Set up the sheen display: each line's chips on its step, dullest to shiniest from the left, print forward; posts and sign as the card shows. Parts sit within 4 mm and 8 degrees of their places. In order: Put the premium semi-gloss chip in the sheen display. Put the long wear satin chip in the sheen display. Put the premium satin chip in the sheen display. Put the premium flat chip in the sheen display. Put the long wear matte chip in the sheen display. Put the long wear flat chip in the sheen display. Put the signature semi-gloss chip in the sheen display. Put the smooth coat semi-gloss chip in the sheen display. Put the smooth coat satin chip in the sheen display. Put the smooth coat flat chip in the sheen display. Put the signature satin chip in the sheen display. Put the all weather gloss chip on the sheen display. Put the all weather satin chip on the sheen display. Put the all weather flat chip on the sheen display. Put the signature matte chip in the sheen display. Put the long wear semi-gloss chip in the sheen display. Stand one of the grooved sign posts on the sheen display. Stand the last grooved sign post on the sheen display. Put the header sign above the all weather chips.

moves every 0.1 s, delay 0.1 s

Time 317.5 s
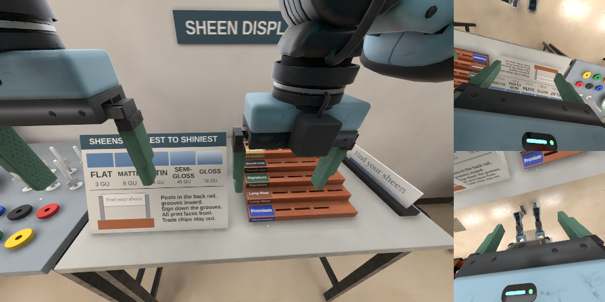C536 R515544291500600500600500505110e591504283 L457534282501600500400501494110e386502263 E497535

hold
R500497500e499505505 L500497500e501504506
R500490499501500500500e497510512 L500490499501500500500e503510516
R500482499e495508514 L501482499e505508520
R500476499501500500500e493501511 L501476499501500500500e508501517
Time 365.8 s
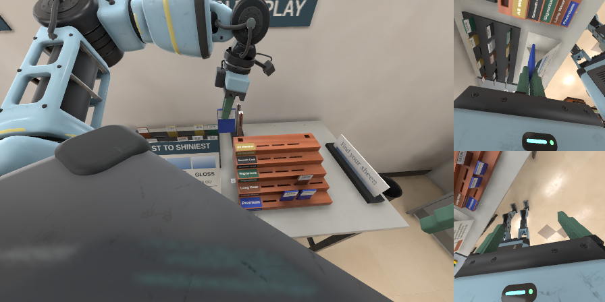C548 R587565261500600500583500445110e629530200 L493564344478597498510501401005e432514340 E533547

L549516465e550498498
L546526467e549505498
L543534470e547511497
L536542475e541517497
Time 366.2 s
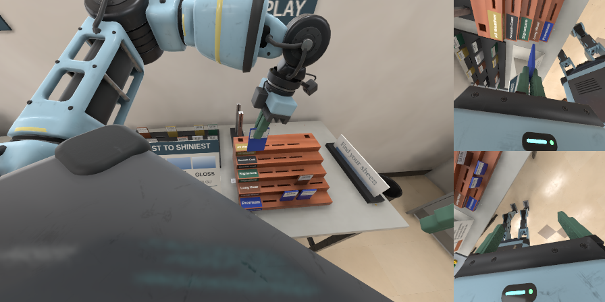C548 R587565261500600500583500445110e629530200 L518570327478597498510500401005e454513339 E533547

L530550479e536525499
L523556484e530534501
L517559489e524535501
L512558493
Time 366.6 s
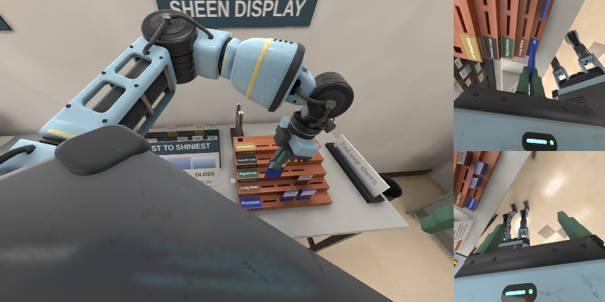C548 R587565261500600500583500445110e629530200 L532591317477597498510500401005e471524338 E533547

L507556495
L504546497500500499500
L501537498
L500527500
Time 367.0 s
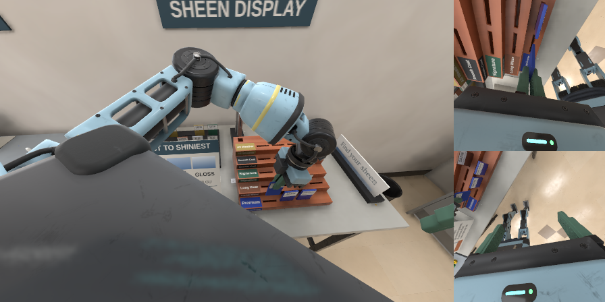C548 R587565261500600500584500445110e629530200 L535614315478597498510500401005e478537338 E533547

L500519501
L500511500
hold
hold
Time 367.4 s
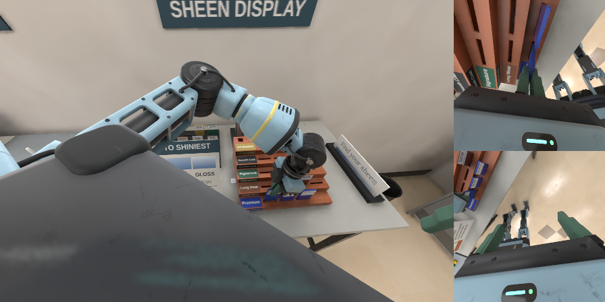C548 R587565261500600500584500445110e629530200 L536623315478598498511500401005e479542338 E533547

hold
L500501500
L501503500500501500500
L501505501
L501505501
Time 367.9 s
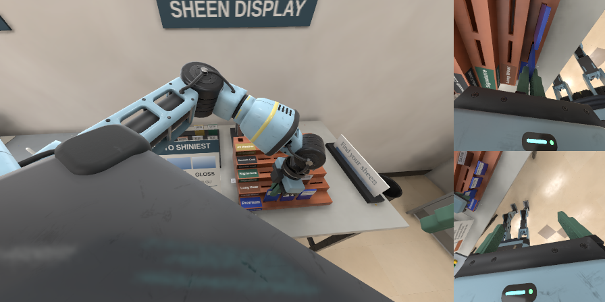C548 R587565261500600500584500445110e629530200 L536624315478598498510500400005e480543338 E533547

L500505500
L500505500
L500505500
L500505500
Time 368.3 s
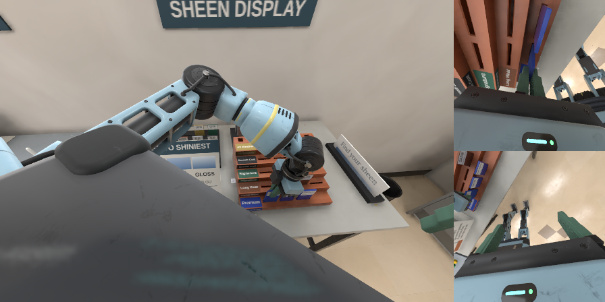C548 R587565261500600500584500445110e629530200 L536626315478598498510500400005e480544338 E533547

L500506499
L500506500
L500505500
L500505500
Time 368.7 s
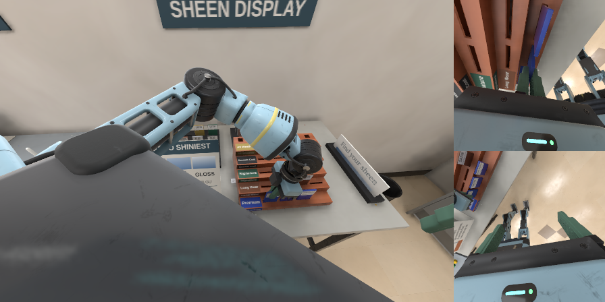C548 R587565261500600500584500445110e629530200 L536629315478598498510500400005e480546337 E533547

L500504500
hold
hold
L500501500500500500523
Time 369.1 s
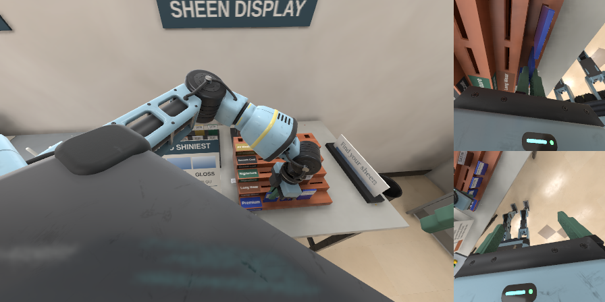C548 R587565261500600500584500445110e629530200 L536630315478598498510500400005e481546337 E533547

hold
hold
hold
L500492500
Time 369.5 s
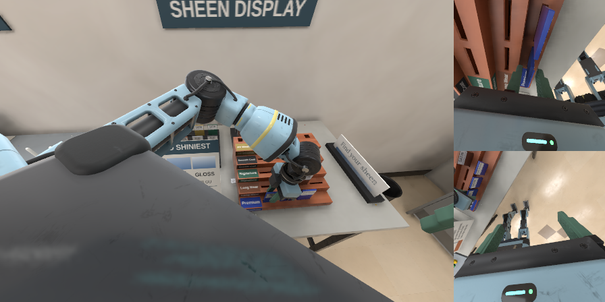C548 R587565261500600500584500445110e629530200 L536631315478598498510500400028e481547337 E533547

L500480500
L499464501
L497450503e489468503
L491442508500500499500e481463504
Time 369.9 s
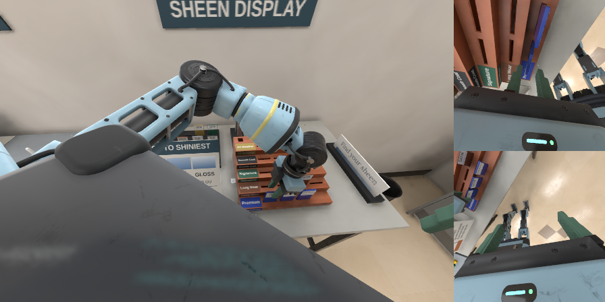C548 R587565261500600500584500445110e629530200 L536619315478598498510500400028e479542338 E533547

L482443514
L472451522500500499500
L463463530500500498500
L456477535500500497500
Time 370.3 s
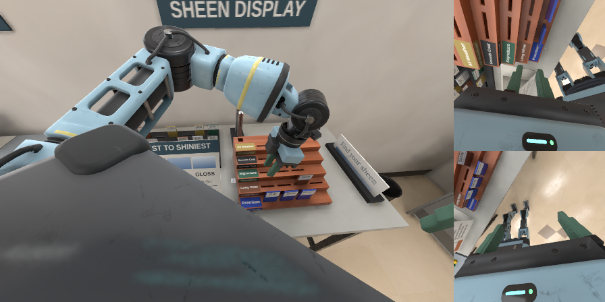C548 R587565262500600500583500445110e629530200 L526596323481598499509500400028e466527341 E533547

L452489538500500497500
L450499539500500498503
L451507539500500498500e443508501
L451512538500500497500e445510497
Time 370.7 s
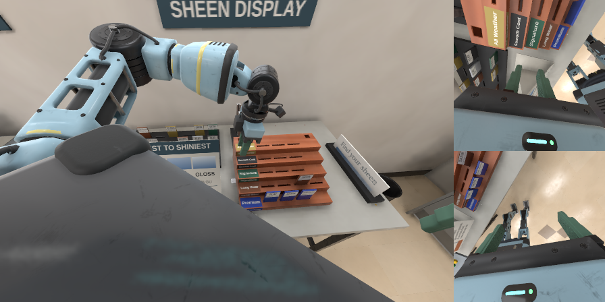C548 R587565262500600500584500445110e629530200 L505592339486599499509500400031e440526344 E533547

L451516539500500497500e447513494
L452518538500500497500e452516491
L452518538501500497500e456516488
L452518538501500497500e461515487
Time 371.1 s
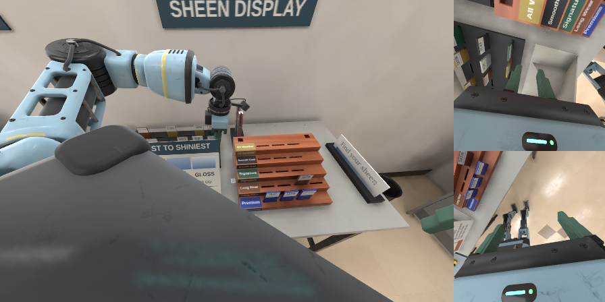C548 R587564261500600500584500445110e629530200 L486598354490599498509499400031e417532342 E533547

L452519538501500497500e465514486
L453520538500500497500
L453517539501500497500
L453518537501500498500
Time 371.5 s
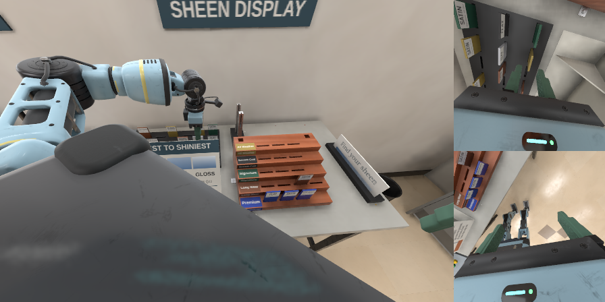C548 R587565262500600500584500445110e629530200 L463608373496600499509499400031e401538336 E533547

L455517535501500497500
L461518531
L470520524501500498500
L481520516
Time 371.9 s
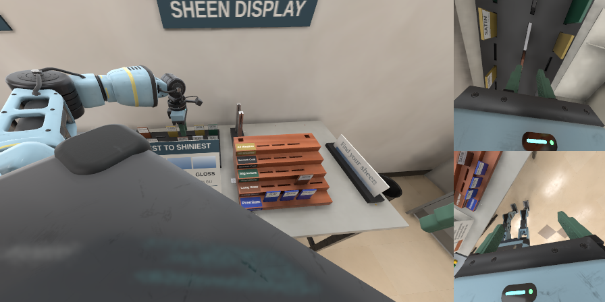C548 R587565262500600500583500445110e629530200 L444616387499600500509500400031e394543332 E533547

L492517507
L499512501500500500500
hold
hold
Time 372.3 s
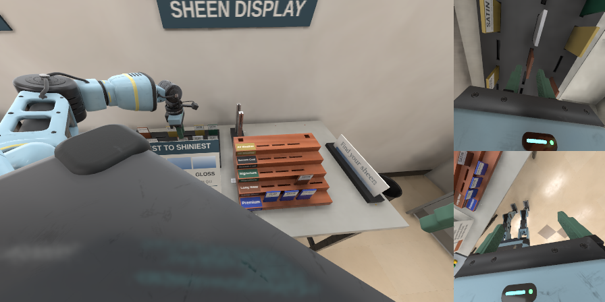C548 R587565262500600500583500445110e629530200 L440622390500600500509500400031e395545332 E533547

hold
hold
L500510500e503499502
L499520500
L499520500
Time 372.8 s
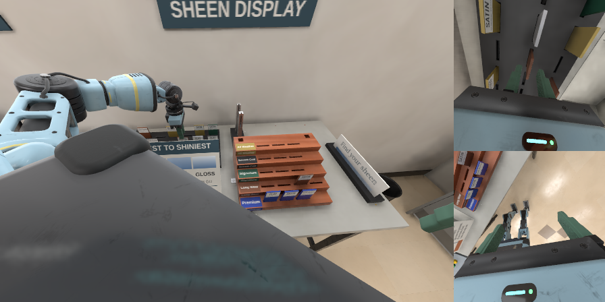C548 R587565262500600500584500445110e629530200 L441623390500600500509500400031e395545333 E533547

L499515499
L500509500
L500505500500500500469
hold
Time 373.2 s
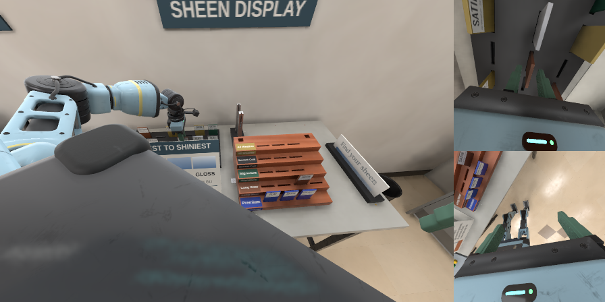C548 R587565262500600500584500445110e629530200 L440631390500600500509500400031e397547334 E533547

hold
hold
hold
hold
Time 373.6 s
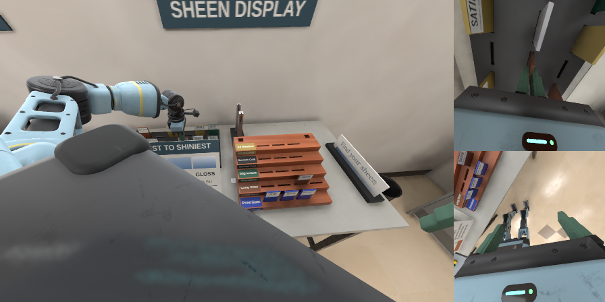C548 R587565262500600500584500445110e629530200 L440631390500600500509500400005e397547334 E533547

L500498500
L500487500
L501473500
L503457498
L507447496
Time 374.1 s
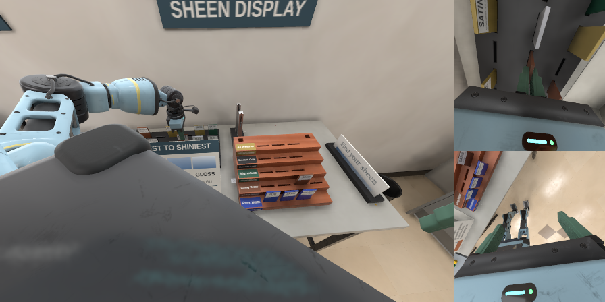C548 R587565262500600500584500445110e629530200 L440627390500600500509500400005e395546333 E533547

L516444492
L525446487500500501500e503483501
L535454481
L543464477
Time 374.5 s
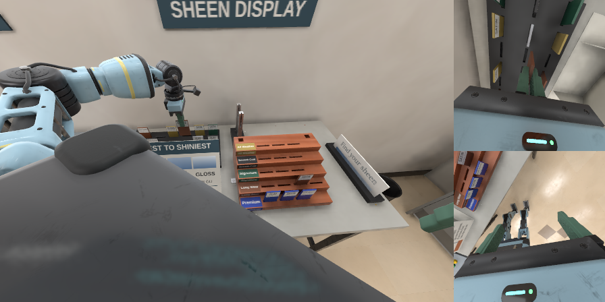C548 R587565262500600500583500445110e629530200 L447602386500600500509500400005e394540331 E533547

L550474473
L552483471
L554492470e530487514
L555498470e534487514
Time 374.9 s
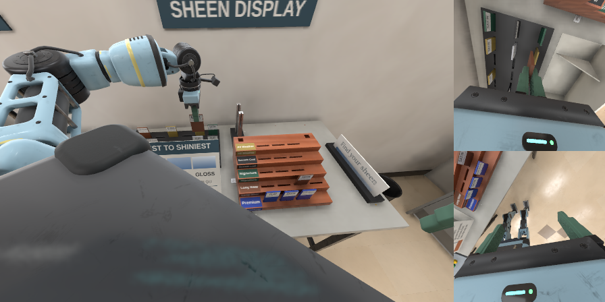C548 R587565262500600500584500445110e629530200 L468589375499600501509501400005e402534336 E533547

L555502470e537490514
L555505470e541492513
L554508470e544494511
L555507470e547495509
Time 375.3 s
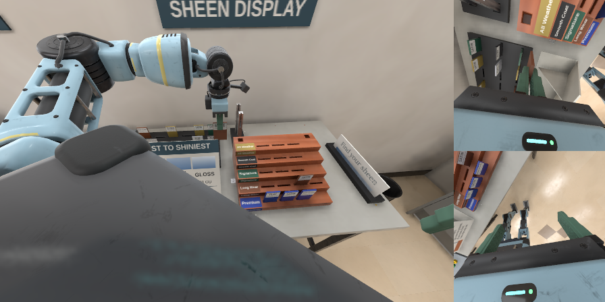C548 R587565261500600500584500445110e629530200 L492590362499600500509500400005e418529342 E533547

L554509470e550497507
L555510470e552499504
L555506471500499499500e553499500
L555508470e555501496
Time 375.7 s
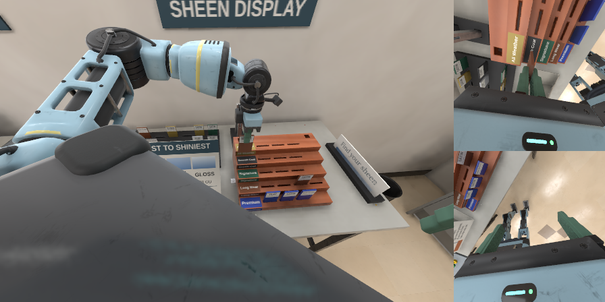C548 R587565261500600500583500445110e629530200 L516593349499600500509500400005e440528345 E533547

L554512470
L553512471
L547522474
L539530479
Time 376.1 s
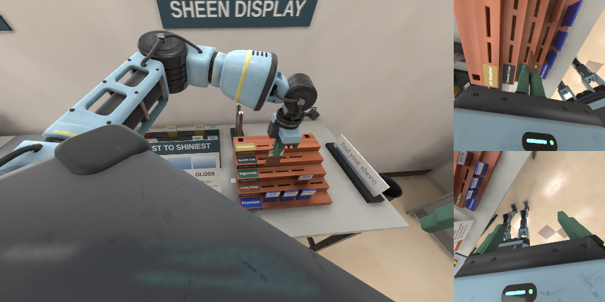C548 R587565262500600500584500445110e629530200 L540598336499600500510500401005e465530342 E533547

L525533486
L513532493
L505526498
L501518500
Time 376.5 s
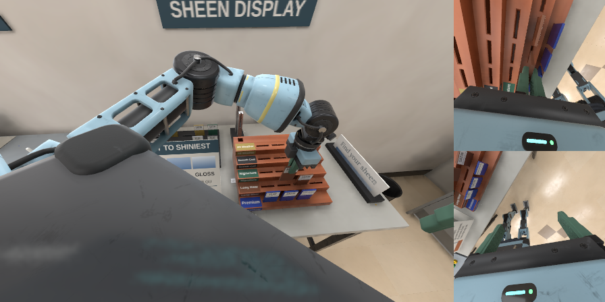C548 R587565262500600500584500445110e629530200 L552610329499600499510500401005e478538338 E533547

L500509500
hold
hold
hold
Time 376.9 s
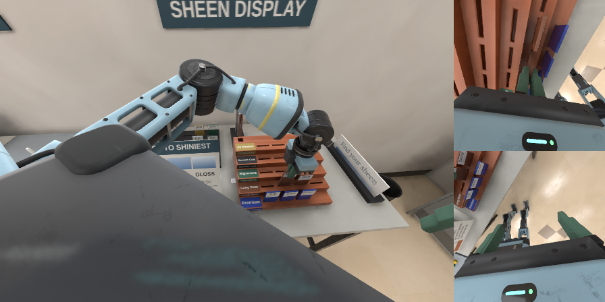C548 R587565262500600500584500445110e629530200 L553616329500600500510500401005e479541338 E533547

L500502500
L500504500500501500500
L500506499
L501505499
L501505500
